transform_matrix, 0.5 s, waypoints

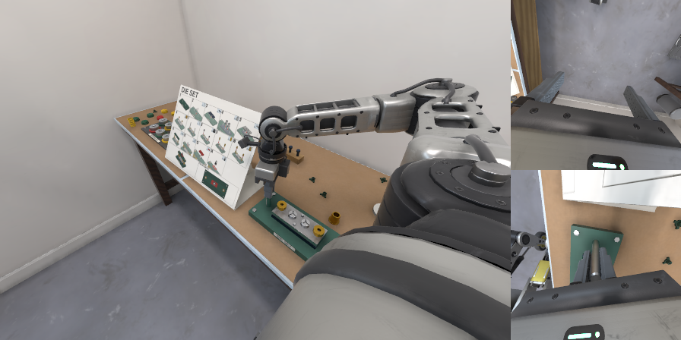R 334 -361 868, 0 0 -100, 39 -92 0, 16. L 450 187 1144, 0 0 -100, 0 100 0, 110. Base. Head -46 40. Camera 99 -61 1266, 53 -55 -64, -72 -70 0
right matrix: 0.922 0.388 -0.001 0.334 0.388 -0.922 -0.002 -0.361 -0.002 0.002 -1.000 0.868; gripper: 0.016
left matrix: -1.000 -0.002 0.000 0.450 -0.002 1.000 -0.001 0.187 0.000 -0.001 -1.000 1.144; gripper: 0.110
base: 0.000 0.000 0.000
head: -0.800 0.700

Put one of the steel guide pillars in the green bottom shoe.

right matrix: 0.922 0.388 -0.004 0.334 0.388 -0.922 -0.004 -0.361 -0.005 0.002 -1.000 0.863; gripper: 0.026
head: -0.799 0.700
